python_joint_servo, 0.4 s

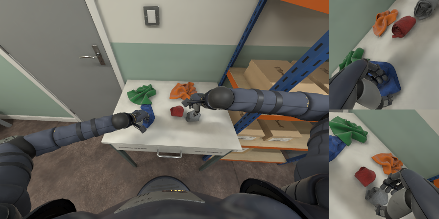R joints 80 59 -90 135 -135 78 -102, 453 -181 963, 0 0 -100, 100 5 0, 35, tips 15 22 124, 21 72 125, 4 71 125, -13 72 122, -27 74 109. L joints 54 45 -85 114 27 -51 52, 487 86 819, 7 -5 -100, -84 53 -9, 32, tips 15 -23 124, 21 -70 125, 4 -71 125, -12 -70 122, -28 -72 109. Torso joints 703. Base. Head -5 52. Camera 125 -7 1407, 61 -5 -79, -9 -100 0
right.servo_j([1.400, 1.027, -1.562, 2.352, -2.362, 1.364, -1.785])
right.gripper.move(0.035)
right.move_thumb(0.015, 0.022, 0.124)
right.move_index(0.021, 0.072, 0.125)
right.move_middle(0.004, 0.071, 0.125)
right.move_ring(-0.013, 0.072, 0.122)
right.move_little(-0.027, 0.074, 0.109)
left.servo_j([0.947, 0.784, -1.485, 1.983, 0.463, -0.886, 0.903])
left.gripper.move(0.032)
left.move_thumb(0.015, -0.023, 0.124)
left.move_index(0.021, -0.070, 0.125)
left.move_middle(0.004, -0.071, 0.125)
left.move_ring(-0.012, -0.070, 0.122)
left.move_little(-0.028, -0.072, 0.109)
torso.move(0.703)
base.move(0.000, 0.000, 0.000)
head.move(-0.088, 0.907)

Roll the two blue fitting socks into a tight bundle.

right.servo_j([1.401, 1.026, -1.562, 2.350, -2.360, 1.365, -1.786])
right.move_index(0.021, 0.072, 0.126)
right.move_ring(-0.013, 0.071, 0.121)
right.move_little(-0.028, 0.073, 0.109)
left.servo_j([0.949, 0.787, -1.492, 1.984, 0.479, -0.893, 0.895])
left.gripper.move(0.019)
left.move_thumb(0.015, -0.030, 0.124)
left.move_index(0.021, -0.062, 0.126)
left.move_middle(0.004, -0.064, 0.125)
left.move_ring(-0.012, -0.062, 0.122)
left.move_little(-0.027, -0.064, 0.109)
head.move(-0.086, 0.907)
